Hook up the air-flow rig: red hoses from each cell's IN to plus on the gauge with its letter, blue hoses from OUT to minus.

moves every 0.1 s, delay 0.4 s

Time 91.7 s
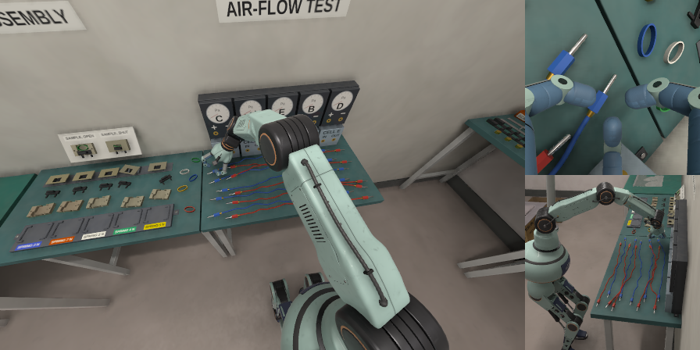C554 R443658382442580488442469575025t500476631i516509631m484509631e514563323 E490554

R498502502500499500500t500501500i501501501m499501501
R495505506501498500500
R493509508501498501500i499499500m501499500
R493512508500498501500
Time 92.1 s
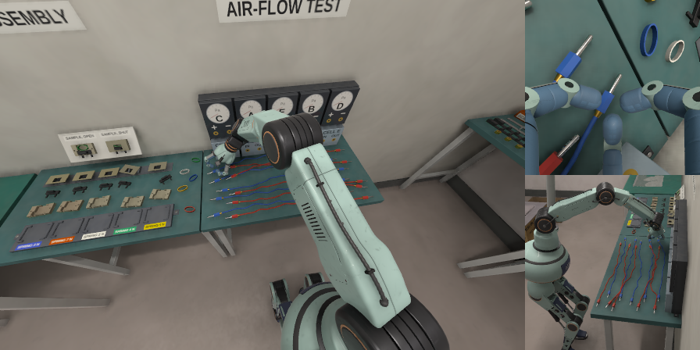C554 R444659381440579487444469577021t500480632i515509631m485509631e515563324 E490554

R495514506500498500500
R497513503
R498512501
R500510501499500500500
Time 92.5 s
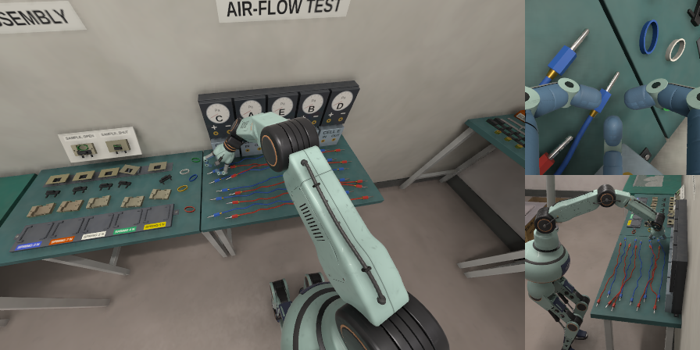C554 R442661383440579487442468575023t500481632i517510632m483510632e514568325 E490554

R500507500
hold
hold
Rt500504500i496498500m504498500
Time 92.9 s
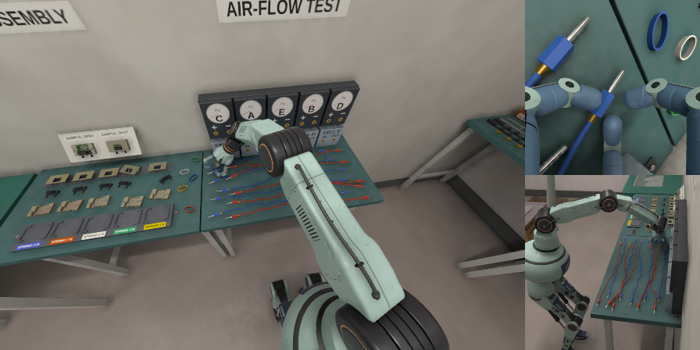C554 R441666385440579485441469574023t500481632i517510632m483510632e513575327 E490554

R500501500
Ri496498500m504498500
Rt500504500i496497500m504497500
Rt500499500i496497500m504497500
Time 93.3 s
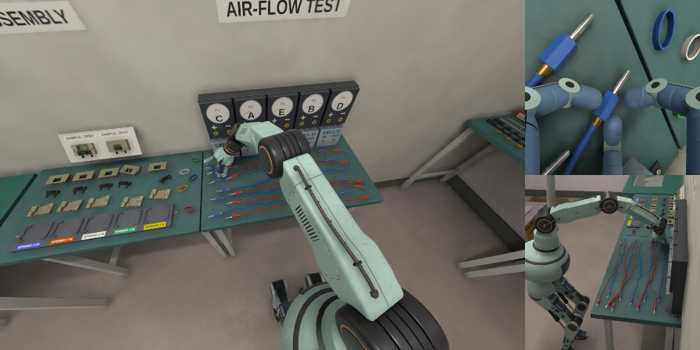C554 R441668385440579485441470575022t500481632i517510632m483510632e513577327 E490554

Ri496497500m504497500
Ri496498500m500499499
Ri496498500
Rt500501500i499500500m502498499
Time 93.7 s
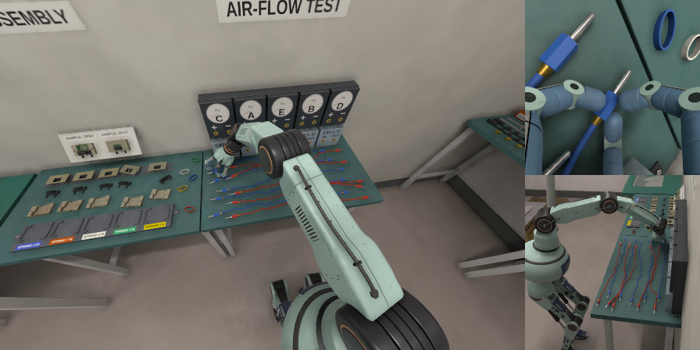C554 R441668385440579485441469575014t500485633i512507632m487508633e513577327 E490554

Rt500503498i497498497m505496497
Rt500504498i496498496m506496496
Ri497498498m505497497
Rt500503499i500499500m504497497
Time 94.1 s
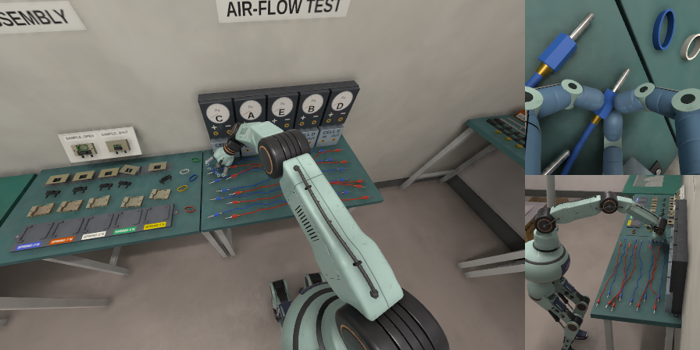C554 R441668385440579485441469574012t500483632i509505633m488507633e513576327 E490554

Ri501500501
Rm504496497
hold
hold
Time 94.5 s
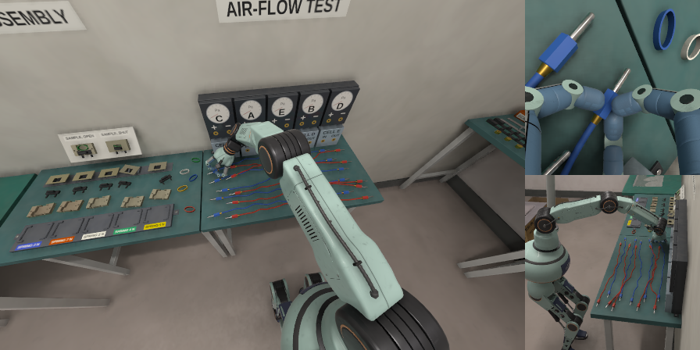C554 R441668385440579485441469575009t500483632i507504630m489507633e513576327 E490554

R500500500t500501499m502498498
R500499500t500500499i499500500m500500499
Rt500498500i502501500m498501500
Rt500502500i501501501m501498499
R500501500t500503499i499500500m503497498
R500502500
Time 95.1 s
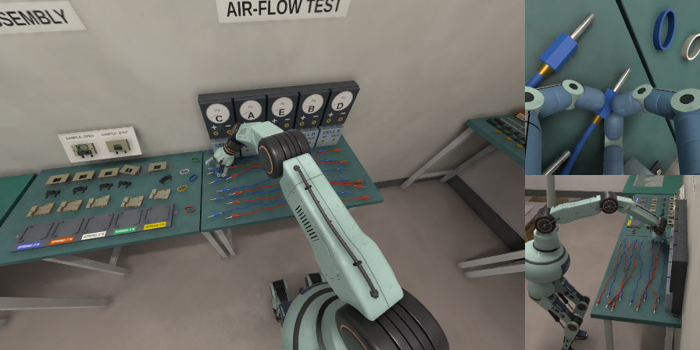C554 R441668385440579485441469575009t500483633i507504631m489507633e513576327 E490554

R500502500
Ri499499500
hold
R500502500t500503499m504496498
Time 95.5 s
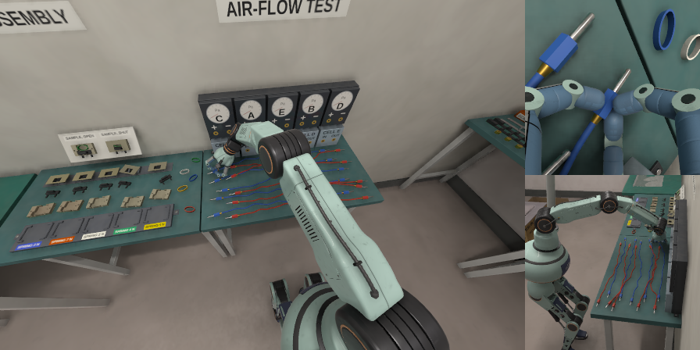C554 R441668385440579485441469574010t500484633i508505631m489508633e513576327 E490554

Ri498498499m504496497
Rt500504498m505496497
Ri497498498m505496496
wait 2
R499499500i498499500m505495496
R499496500
R500491500t500503498i500500501m504495496
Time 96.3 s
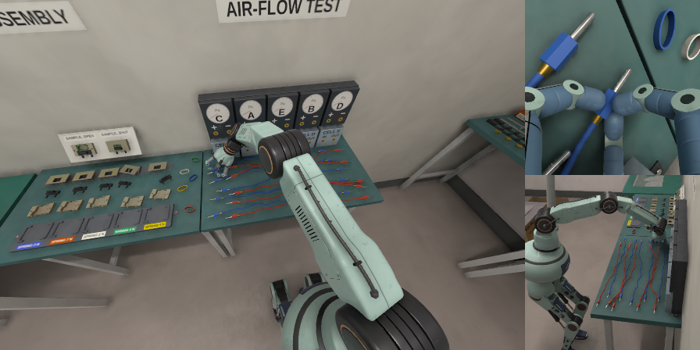C554 R441668385440579485441469575009t500484633i507504631m489508633e513577327 E490554

R500488500i501501501
R500492500
R500497500
hold
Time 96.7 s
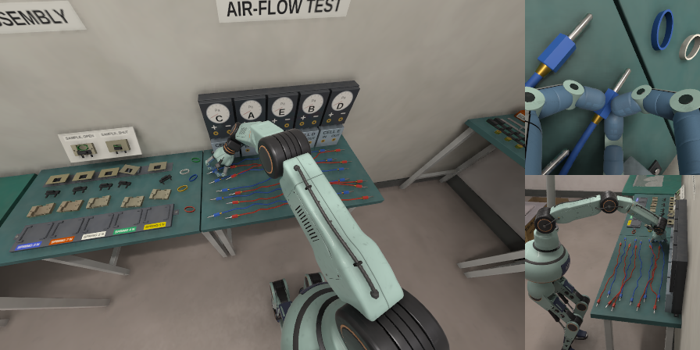C554 R441667385440579485441469575008t500484633i506504630m489508633e513576327 E490554

hold
R490500495
R481501489
R477502487
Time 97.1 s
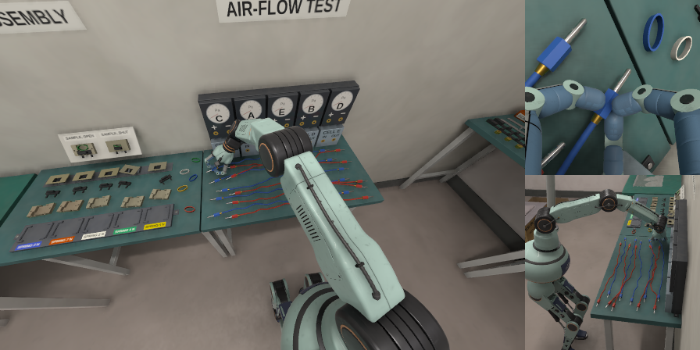C554 R441664385440579485441469574009t500484633i507504630m489508633e513574326 E490554

R479503488501500500500
R487507493
R495510497t500502498i500500501m503496497
R500508500t500501499m501499499
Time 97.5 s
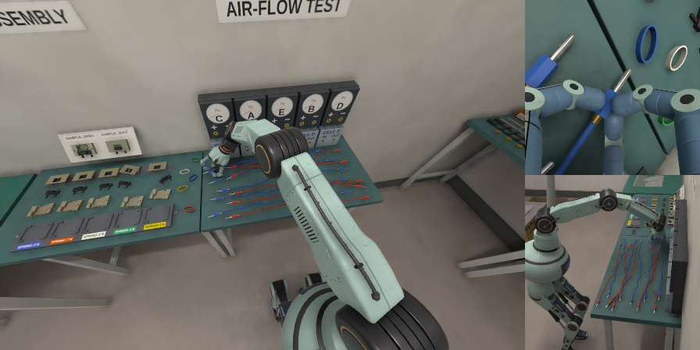C554 R436664382440579485441469575009t500484633i507504631m489508633e511574325 E490554

Rt500499500i501501500m499501500
Rt500497500i503502500m497502500
R500500500t500494500i505503500m495503500
Rt500492501i509505501m493503500
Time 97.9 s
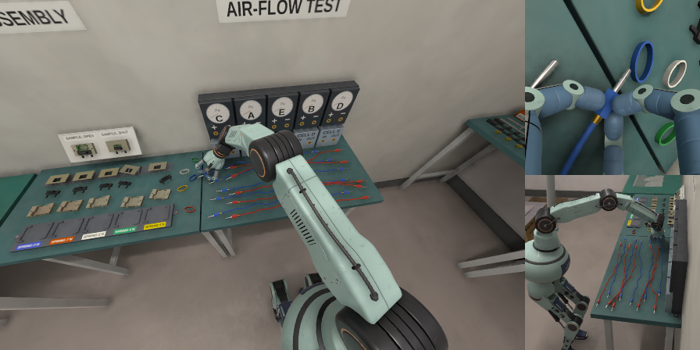C554 R431667379440579485441469574009t500484633i507505631m489507633e508575324 E490554

Rt500492500i509504501
hold
Ri504502501
Rt500499500
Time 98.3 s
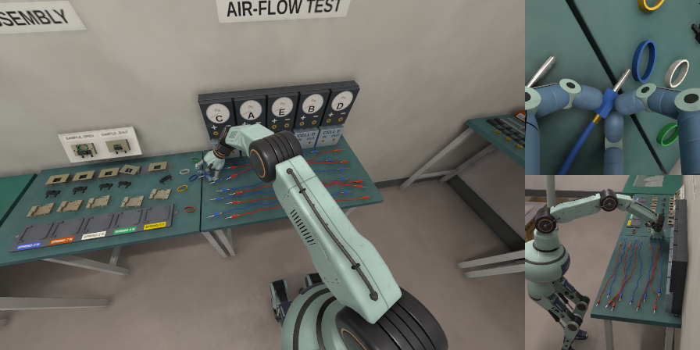C554 R431668380440579485441469574016t500480633i510506631m486510633e508576324 E490554

hold
hold
R500499500t500500501
R500494500
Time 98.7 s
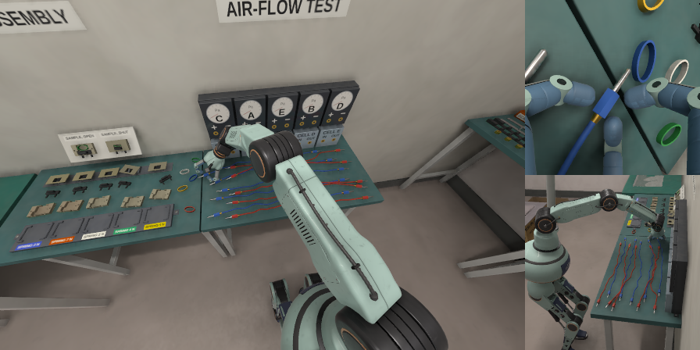C554 R431667380440579485441469574029t500475632i518510632m482511633e508576324 E490554

R500487499t500501500m500499499
R505484497500497501500t500504500
R509485494500493500500
R511485493500492500500
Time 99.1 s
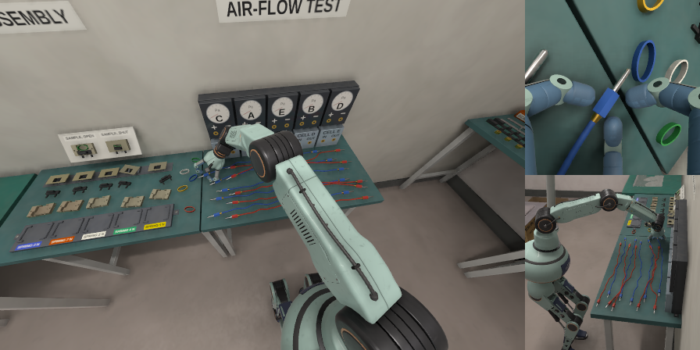C554 R431667380440579485441469574029t500475633i518511632m481511633e508575324 E490554

R510486493500492500500
R507491496
hold
hold
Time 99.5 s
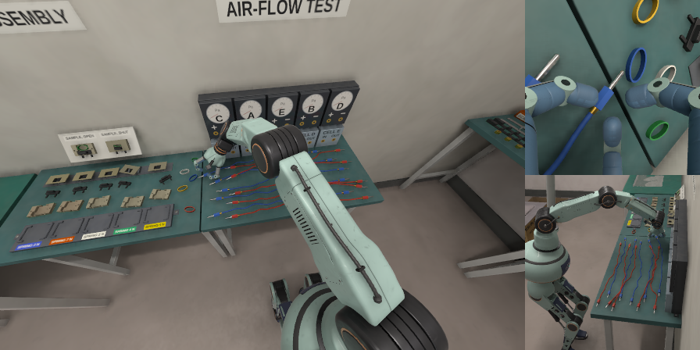C554 R434661378441579482436469570027t500478633i518511632m482510632e509571323 E490554

hold
R496504503500499500500t500501499i498499499m502499499
R491508506500498500500t500503498i496497498m504498498
R489513506499497500500t500501499i499499499m501499499
R490515506t500502499i497498499m503498499
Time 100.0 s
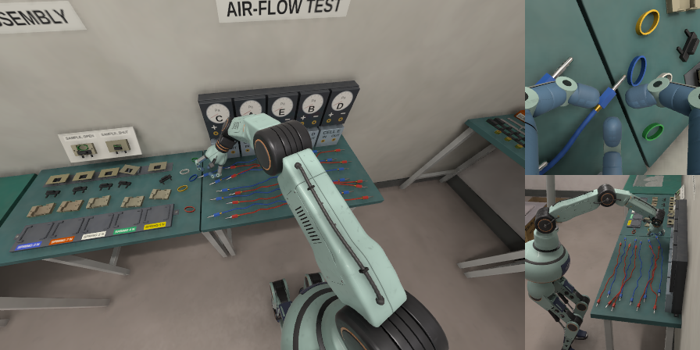C554 R436657376442579479433468567026t500479633i518511632m482510632e511568323 E490554

R493516504500499500500t500500501i500500501m500500501
R497514502500499500500t500502499i497499499m503499499
R499513501t500500501i501501501m499501501
R499511500
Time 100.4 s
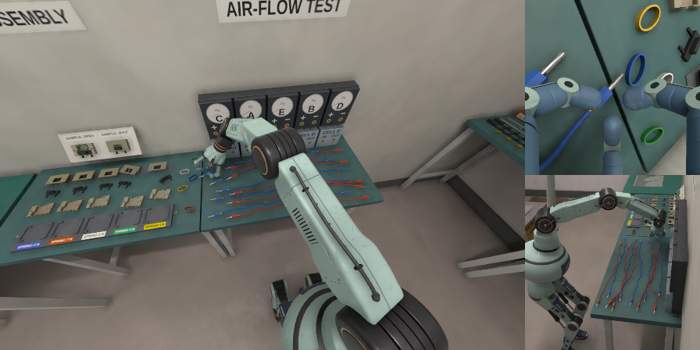C554 R433660378443579476431469565021t500480631i516509631m484509631e509575324 E490554

R500507500m498501502
R500502500
Rt500504501i497498501m503498501
Rt500505501
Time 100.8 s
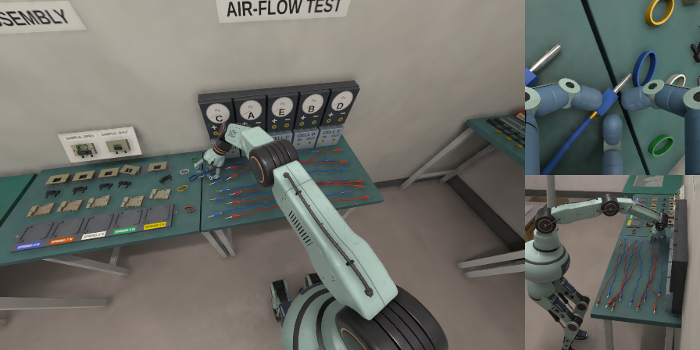C554 R432667379443579475430469564019t500481631i515508631m485509631e507584326 E490554

Ri496498500m504497500
Rt500505500i495497500m505497500
R499502500t500499500m500499500
Ri496498500
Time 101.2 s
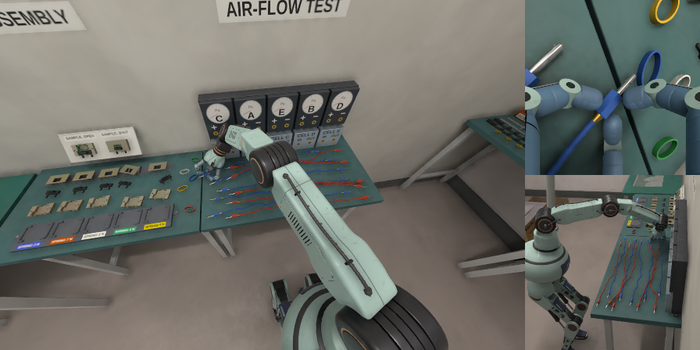C554 R432668379443579475430469564021t500482632i516509632m484509633e507585326 E490554

Ri495497500
Rt500502499i499499499m503498498
Rt500505498i496498497m506496497
hold
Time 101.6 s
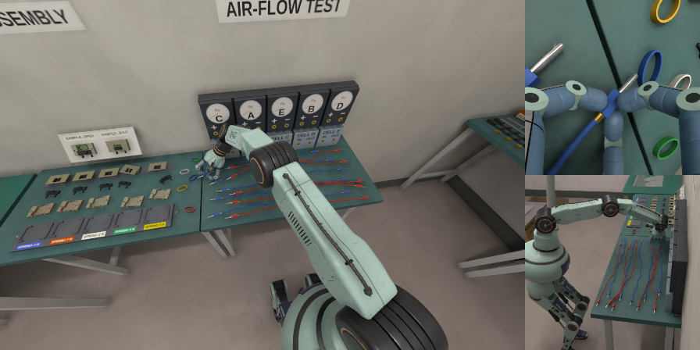C554 R432668379443579475430469564012t500486633i511506633m487508634e507585326 E490554

hold
R500502500
Ri498499500
Ri499499500m505495496
R500501500
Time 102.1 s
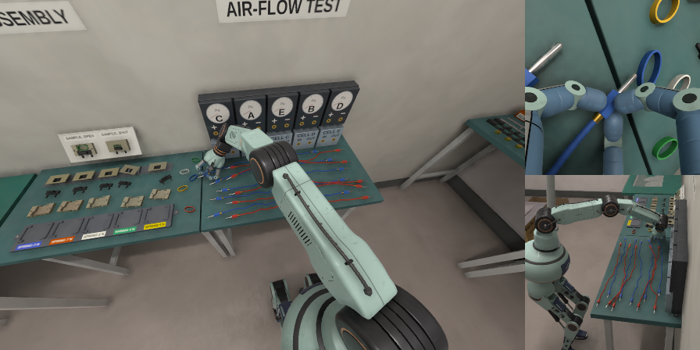C554 R431668379443578475430469564010t500486633i509505631m488508633e507585326 E490554

R500498500
R500493500
R500488500i500500501m504495497
R500489500t500503498i501501502m503495497
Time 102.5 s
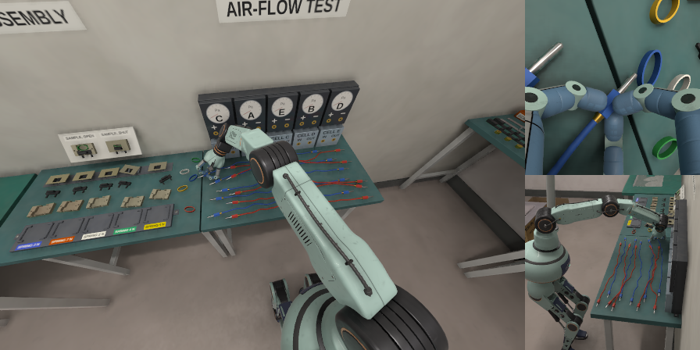C554 R432668379443578475430469564009t500486633i508504631m488508633e507585326 E490554

R500494500
hold
hold
hold
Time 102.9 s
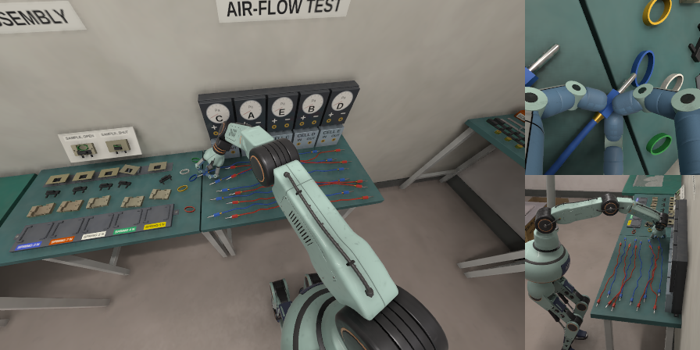C554 R432665379443579476430469564009t500486633i508504631m488508633e507582325 E490554

R500490499t500505496i498498498m506494495
R501479497500501500500t500506495i496498497m507493494
R506471491499504498500
R511468483498506496500i497498499
R517465474497508494500t500507495
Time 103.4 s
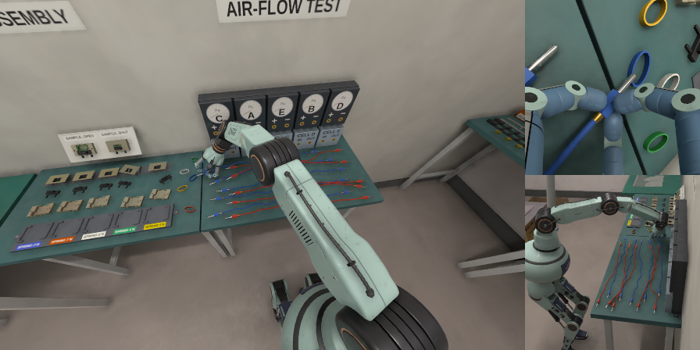C554 R432664379443579475430469564010t500485633i509505632m488508633e507581325 E490554

R521466468497509493500t500508495m509492493
R524466465497511493500t500509494i497498499m509491492
R527468465498512493500m510491491
R532472469499513493500
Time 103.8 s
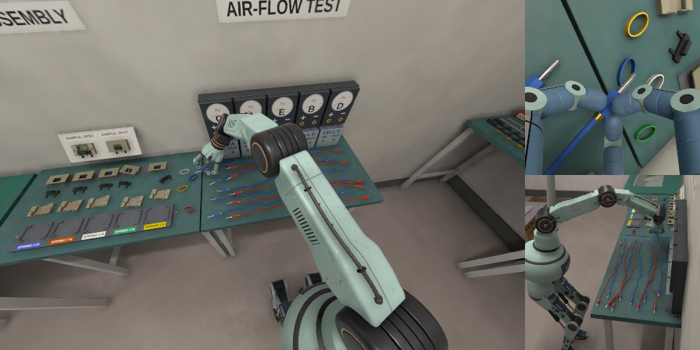C554 R434653375444580478433472568009t500485633i507504630m488508633e509566322 E490554

R536476474500514493500m510490490
R539481481501516494500i499499500
R539486487502516495500
R538490493503516495500t500509493i499500501
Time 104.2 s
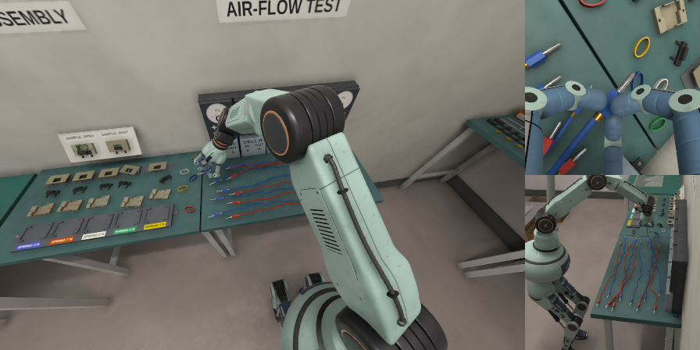C554 R444639361448584484443480579008t500486633i506503630m488508633e516540310 E490554

R538492496503516496500
R537495498503516496500i500500502
R537496500503516497500i501500503m509490491
R536498502503516497500i500500502m510489490
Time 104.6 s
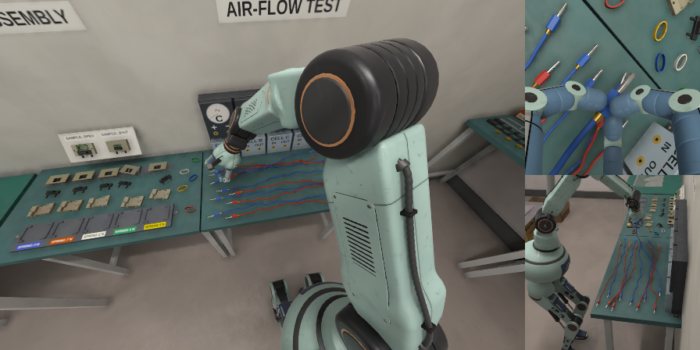C554 R460630353453588497461482590008t500486633i506503630m488508633e527523296 E490554

R536499503504517497500
R535499504504517498500i499499500
R535500505504516498500
R535501506505516498500t500508494i500499500m508490491
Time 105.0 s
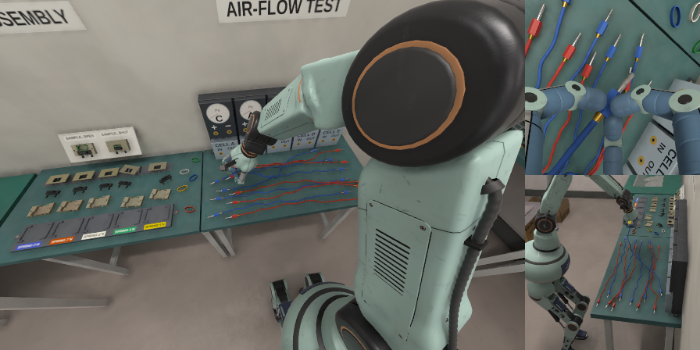C554 R477628352458590512483479596008t500485633i506504631m488508633e535515287 E490554

R535503507505517498500t500507494i500500501m508491492
R535504509505517499500
R535505510504516499500t500508494i499500500m509491491
R536507512504516499500t500509493i498499499m510490490
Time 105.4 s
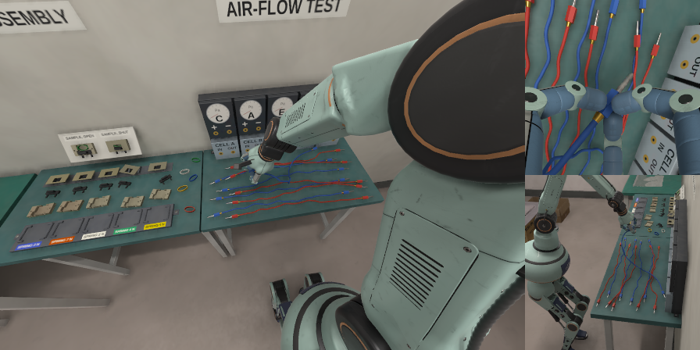C554 R492628354465590527506474596009t500485633i507504632m488508633e540511281 E490554

R536510514505517499500t500509494i499500500m509490491
R535514517505517499500i498499500
R533518521505516499500t500509493m510489490
R530524527505516500500
